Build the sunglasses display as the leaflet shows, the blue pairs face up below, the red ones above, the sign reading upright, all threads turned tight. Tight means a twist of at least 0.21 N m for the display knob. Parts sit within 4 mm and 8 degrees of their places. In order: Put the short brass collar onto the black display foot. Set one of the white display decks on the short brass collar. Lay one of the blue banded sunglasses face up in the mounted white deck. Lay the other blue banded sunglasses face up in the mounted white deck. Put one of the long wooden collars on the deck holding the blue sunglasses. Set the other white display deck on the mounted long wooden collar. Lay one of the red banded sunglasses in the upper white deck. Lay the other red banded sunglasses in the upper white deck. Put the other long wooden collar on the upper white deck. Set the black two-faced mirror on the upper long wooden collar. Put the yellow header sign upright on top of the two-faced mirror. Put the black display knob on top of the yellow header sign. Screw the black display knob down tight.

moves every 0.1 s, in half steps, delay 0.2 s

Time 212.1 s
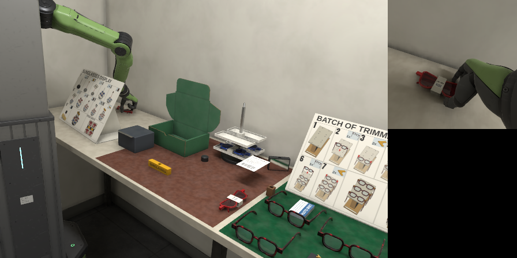C520 R413642703477595522572502569032t515514624i515580625m506544574r490540566e421540629

Rt500504500i500495500
Rt500504500i500496500
Rt501500500i500499500
Rt501505499i501495499m500500499
Rt501510498i502490498m500500497r500500497
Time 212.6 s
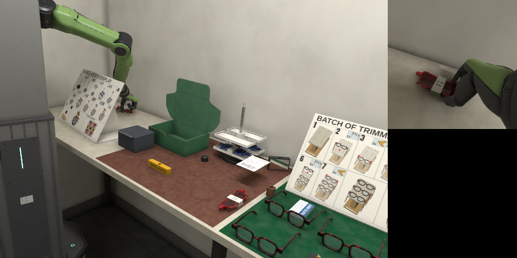C520 R413642703477595522572502569026t515518625i515574625m506544574r490540566e421540629

Rt500513498i501488498
Rm500500497r500500497
Rt500513498i501487498m500500497r500500497
Rt501513498m500500497
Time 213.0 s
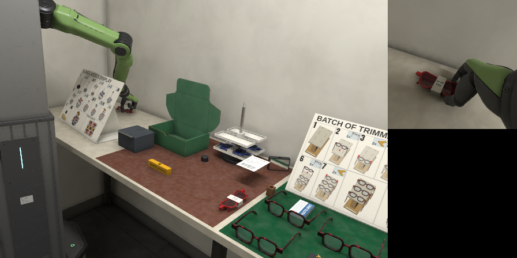C520 R413642703477595522572502569025t515519624i515573625m506544572r490540563e421540629

Rm500500497r500500497
hold
Rm500500497r500501497
R500492500e500494500
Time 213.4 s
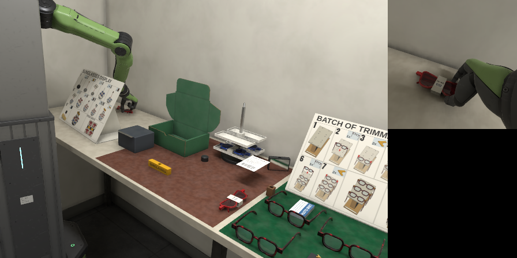C520 R413642703477595522572502569024t515519624i515573625m506544567r490540560e421540629

R500480500m500500497r500501498e500482500
R500468500e500468500
R499456498m500501498r500501499e502454506
R499446498e503438512
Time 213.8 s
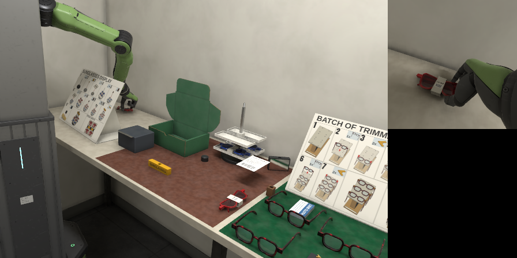C520 R413639703477595522572502569024t515519624i515573625m507544564r490541557e421538629

R499448498e502442508
R500454500e501452504
R500458500e500458500
R499458498e500460500
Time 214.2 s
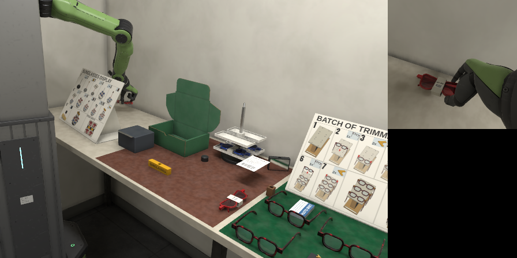C520 R413628703477595522572502569025t515519624i515573625m506545563r490542556e421526631

R499456498e500458500
R500456500e500458500
R500456500e501456502
R499458498e500458500
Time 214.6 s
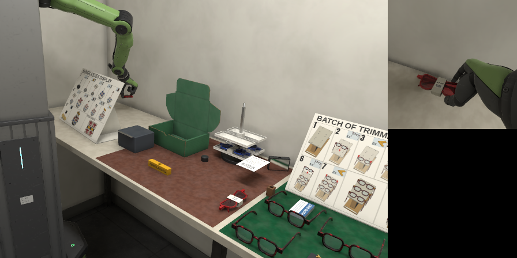C520 R413617703477595522572502569025t515519624i515573625m506545563r490542556e421515630

R500458500e499460498
R500464500e498470492
R499476498e497484488
R498490499e498496492
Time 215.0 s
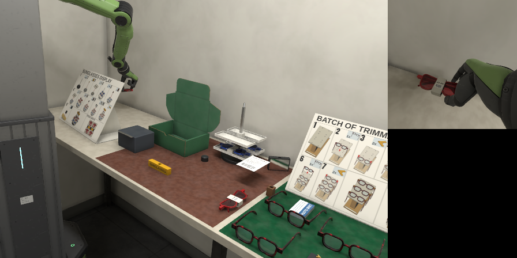C520 R413609703477595522572502569025t515519624i515573625m506545563r490542556e421508630

hold
hold
R501498502
hold
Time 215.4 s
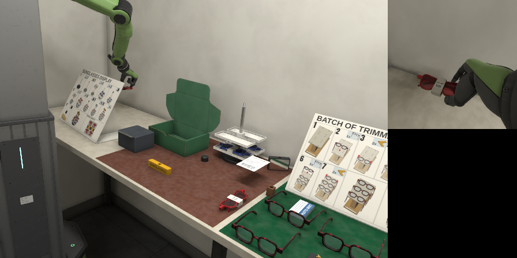C520 R413607702477595522572502569025t515519624i515573625m506545563r490542556e421506628

R496496501
R479482513501496496500
R459464523503490491500
R438448531504486484500
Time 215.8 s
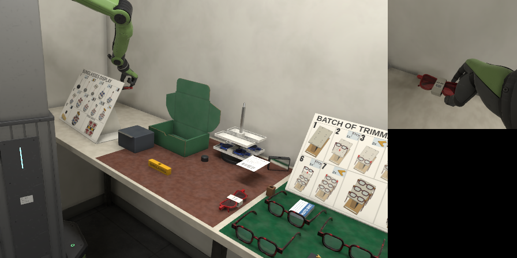C520 R412606703477595522572501569025t515519624i515573625m506545563r490542556e421505629

R424440531503482482500
R427442522504482484500
R439452512502486487500
R464472504502492493500
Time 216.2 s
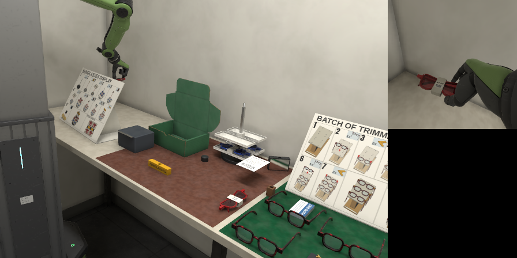C520 R397593709486596523562491578025t515519624i515573625m506545563r490542556e420496639

R488490501
hold
hold
hold
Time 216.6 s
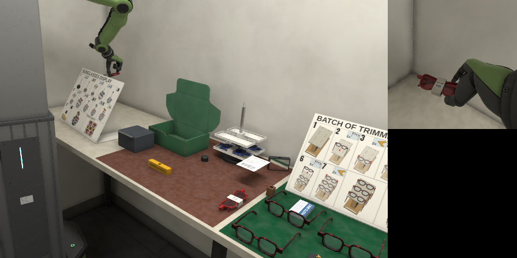C520 R392590710489597523559488580025t515519624i515573625m506545563r490542556e419494642

B497500500
B490500501
B481500501
B473500502
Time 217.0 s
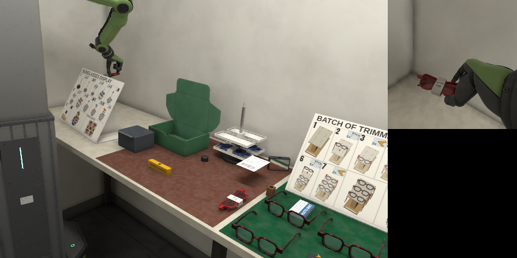C520 R393590709489597523559488580025t515519624i515573625m506545563r490542556e420494640

B466500502
B459500503
B453500503
B447500504
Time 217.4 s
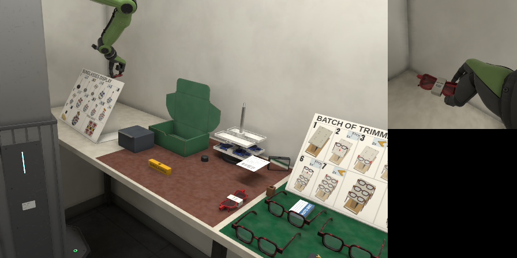C520 R401590697488597523558488580025t515519624i515573625m506545563r490542556e428494629

B442500505
B438500505
B435500505
B432500505
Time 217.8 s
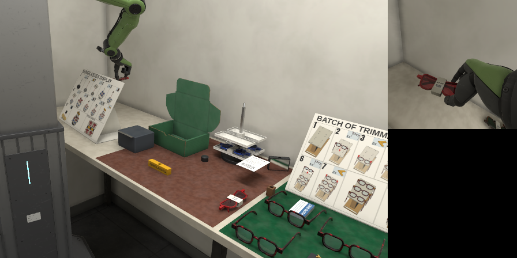C520 R411590680488597523557488581025t515519624i515573625m506545563r490542556e438494615

B431499505
B430499505
B430500503
B431500503
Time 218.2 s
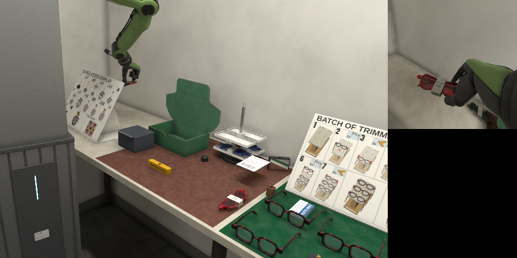C520 R426590657488597523556488582025t515519624i515573625m506545563r490542556e453494592

B434500505
B437500505
B441500504
B445500504
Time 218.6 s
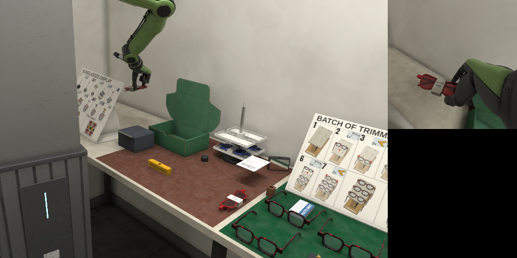C520 R443590633487597523555488583025t515519624i515573625m506545563r490542556e470494569

B451500504
B457500503
B464500503
B471500502
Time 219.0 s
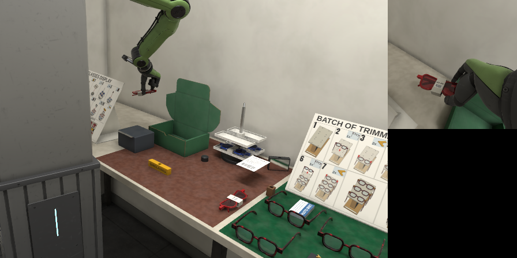C520 R456590613487597523554488583025t515519624i515573625m506545563r490542556e487494547

B479500502
B486500501
hold
B496500491
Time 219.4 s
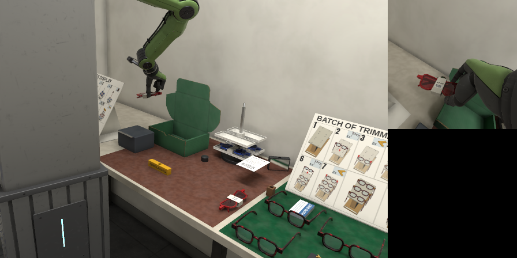C520 R461590606487597523554488584025t515519624i515573625m506545563r490542556e492494540

B493500475
B487500458
R507498494 B482501445
R508496491 B479501437
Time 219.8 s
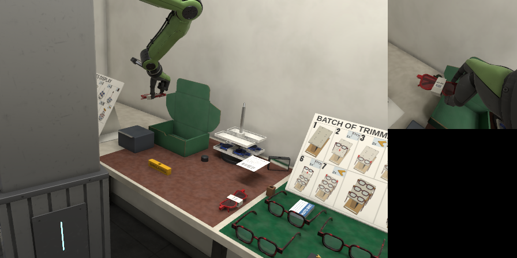C520 R469590602488597523557488581025t515519624i515573625m506545563r490542556e496494535

R504498494 B479501437
B481501442
B484500452
B489500467
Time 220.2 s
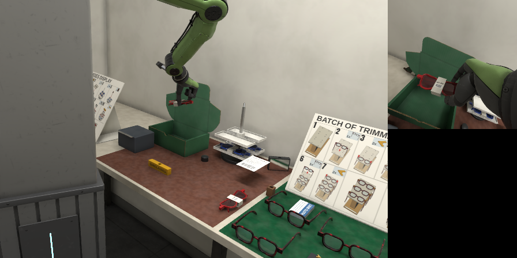C520 R501590577492597525572488569025t515519624i515573625m506545563r490542556e513493510

R497500502 B495500485
R496500505
hold
hold
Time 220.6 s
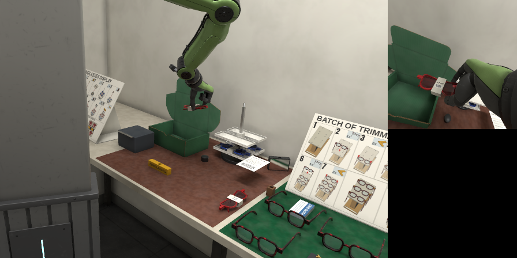C520 R512590565494597526577488563025t515519624i515573625m506545563r490542556e521494492

hold
hold
Rt502513498r500501499
hold
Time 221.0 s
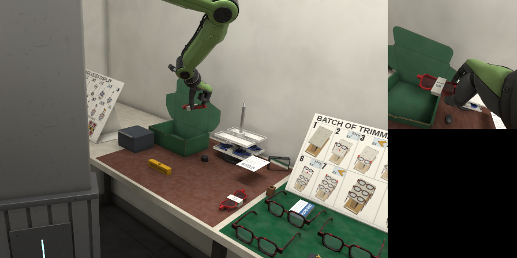C520 R511590566495597525577488563025t515519624i515573625m506545563r490542556e521494493

hold
R490506503496486500500
R481514504490470503500
R477518504488458503500
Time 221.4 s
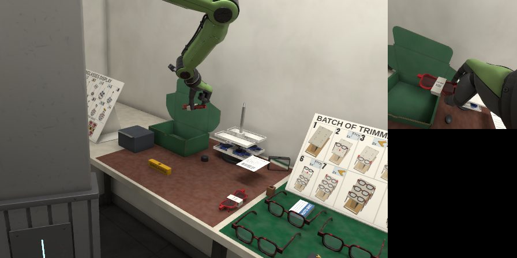C520 R511590566493597524574489566025t516519624i515573625m506545563r490543555e521494493

R476520503488452503500
R475518501490448503500
R477512500492444502500
R483508499494444501500
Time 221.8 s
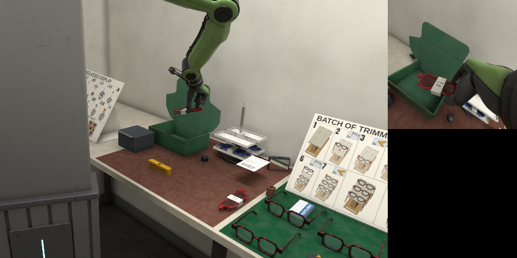C520 R506594566486598513551496586025t516519624i515573625m506545563r490543555e521494493

R488504496497444502500
R494498494501444502500
R501494495504444502500
R515488493504446502500
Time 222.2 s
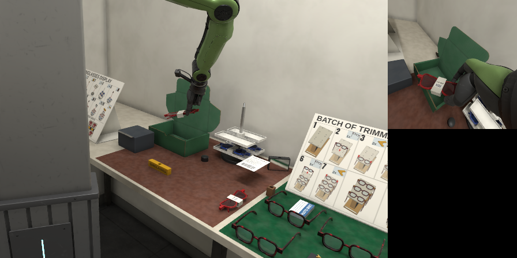C520 R503596565482598502510500599025t516519624i515573625m506545563r490543555e521493494

R528480492505448501500
R549468496508456502500
R572460499507468503500
R593454503502488503500
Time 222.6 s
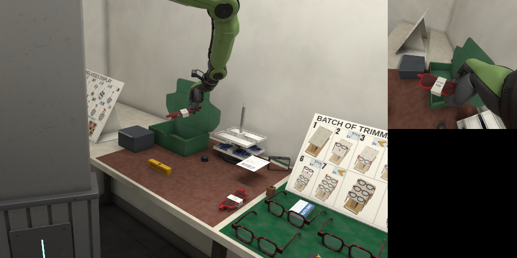C520 R507592564481598498470496595025t516519624i515573625m506545563r490543555e520491496

R605452505499510503500
R607456508496530505500
R606460509494546506500
R598466509494552506500
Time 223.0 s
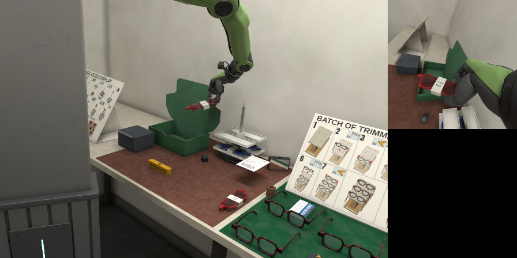C520 R532581565478598500472494596025t516519624i515573625m506545563r490543555e520490498

R588468508495554508500t500513498
R580474506498556508500
R575478504499556510500
R571478502502556511500
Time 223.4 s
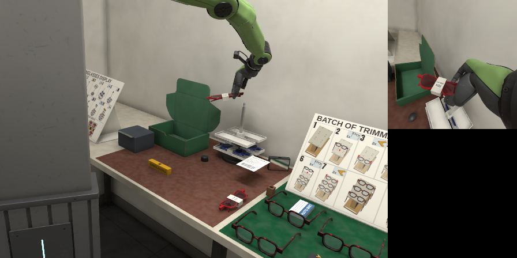C520 R552574567473596506512497599025t515519624i515573625m506545563r490543555e520490498

R568478501503556510500
R566480500506554510500
R562480498509550511500
R554484496509544511500
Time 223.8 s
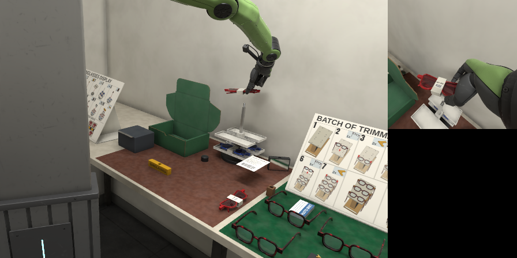C520 R567569568470593521552498585025t515519624i515573625m506545563r490543555e520491497

R542488496507534508500
R522494498503518505500
R507498500501506502500
R500500500
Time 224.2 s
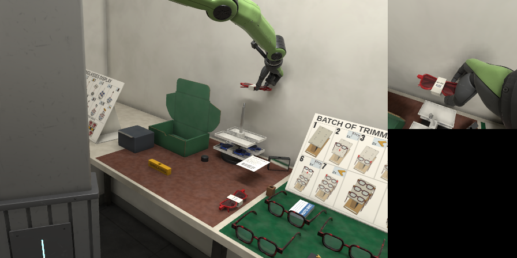C520 R576566568471590532572498570025t515519624i515573625m506545563r490543555e520492496

hold
hold
R497506499
R497516499e500516500
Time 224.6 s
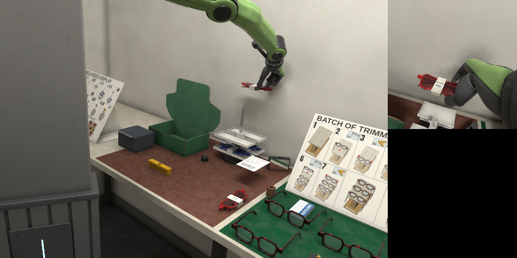C520 R576566568471590533572498569025t515519624i515573625m506545563r490543555e520492497

R500528500e500530500
R501540502e500542500
R501548502e499546498
R500554500e501548497
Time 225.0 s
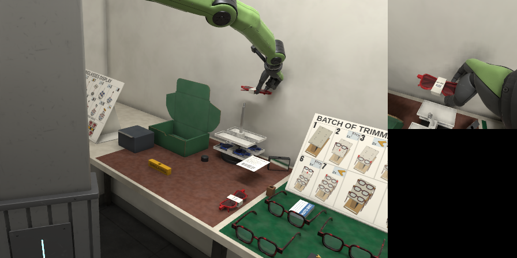C520 R576571567471590533572498569025t515519624i515573625m506545563r490543555e520496496

R500550500e501548497
R501546502e499546498
R501544502e500544500
R501546502e500544500
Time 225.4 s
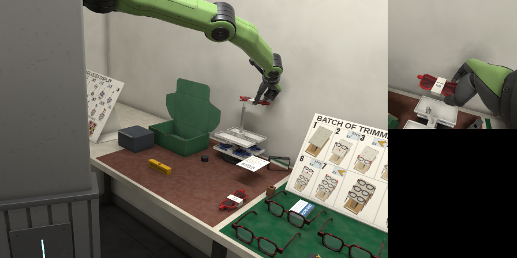C520 R576584567472590533573497569025t515519624i515573625m506545563r490543555e520509496

R503544501e500544500
R503544501e500544500
R501544502e500544500
R501544502e500544500
